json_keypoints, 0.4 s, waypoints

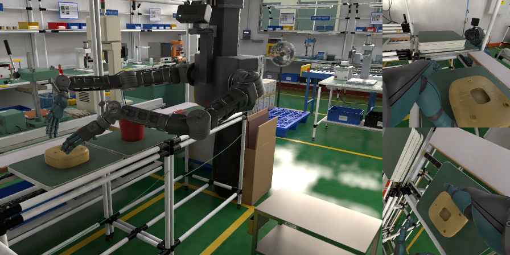R 728 -262 1018, -10 95 -30, 58 -19 -79, 29, tips 56 103 75, 27 143 97, 5 153 102, -17 144 98. L 716 -90 945, 17 -55 -82, -95 -30 0, 96, tips 15 34 109, 21 -127 110, 4 -128 111, -12 -129 107. Base. Camera 1129 1265 1442, -57 -77 -30, -80 59 1
{"right": {"points": [740.0, -375.6, 1054.2, 713.9, -257.1, 1037.5, 742.7, -266.5, 998.4], "thumb": [56.3, 103.5, 74.8], "index": [26.8, 142.9, 97.3], "middle": [4.7, 152.8, 102.1], "ring": [-17.3, 144.3, 98.2]}, "left": {"points": [695.4, -24.1, 1042.9, 661.1, -107.2, 944.5, 771.6, -72.0, 944.6], "thumb": [15.1, 34.3, 108.9], "index": [21.2, -127.5, 109.5], "middle": [4.4, -127.7, 111.1], "ring": [-12.3, -128.7, 106.5]}, "base": [0.0, 0.0, 0.000]}

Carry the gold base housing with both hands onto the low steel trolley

{"right": {"points": [741.8, -360.7, 992.1, 714.7, -242.4, 975.4, 743.5, -251.7, 936.4], "thumb": [55.3, 104.0, 75.1], "index": [26.8, 143.0, 97.2], "middle": [4.8, 153.0, 101.9], "ring": [-17.2, 144.5, 97.9]}, "left": {"points": [703.6, -37.0, 983.6, 670.2, -119.5, 884.4, 780.4, -83.3, 885.1], "thumb": [15.1, 29.2, 113.1], "index": [21.1, -120.2, 114.7], "middle": [4.4, -121.2, 116.3], "ring": [-12.3, -121.3, 112.2]}, "base": [0.0, 0.1, 0.000]}
